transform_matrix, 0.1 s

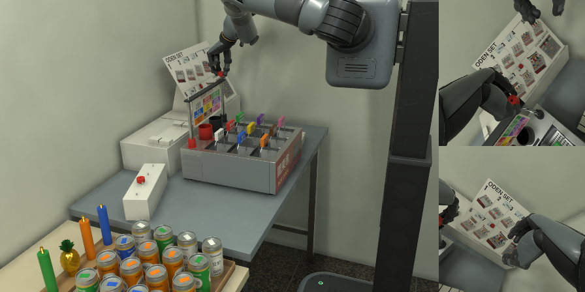R 599 -387 415, 0 0 -100, 100 -2 0, 36, tips 16 20 124, 26 73 125, 6 73 125, -13 40 66. L 591 -208 337, -1 1 -100, -93 36 1, 19, tips 18 -27 123, 25 -62 125, 6 -63 125, -14 -42 57. Base. Camera -81 1285 741, 39 -83 -40, -91 -40 -5
right matrix: 0.024 1.000 -0.003 0.599 1.000 -0.024 0.001 -0.387 0.001 -0.003 -1.000 0.415; gripper: 0.036; thumb: 0.016 0.020 0.124; index: 0.026 0.073 0.125; middle: 0.006 0.073 0.125; ring: -0.013 0.040 0.066
left matrix: -0.362 -0.932 -0.007 0.591 -0.932 0.362 0.007 -0.208 -0.004 0.009 -1.000 0.337; gripper: 0.019; thumb: 0.018 -0.027 0.123; index: 0.025 -0.062 0.125; middle: 0.006 -0.063 0.125; ring: -0.014 -0.042 0.057
base: 0.000 0.000 0.000

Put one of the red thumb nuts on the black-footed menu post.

right matrix: 0.024 1.000 -0.003 0.600 1.000 -0.024 0.001 -0.388 0.001 -0.003 -1.000 0.416; thumb: 0.017 0.020 0.123
left matrix: -0.363 -0.932 -0.006 0.591 -0.932 0.363 0.007 -0.209 -0.005 0.008 -1.000 0.332; gripper: 0.004; thumb: 0.019 -0.040 0.120; index: 0.024 -0.055 0.123; middle: 0.006 -0.056 0.123; ring: -0.013 -0.042 0.057
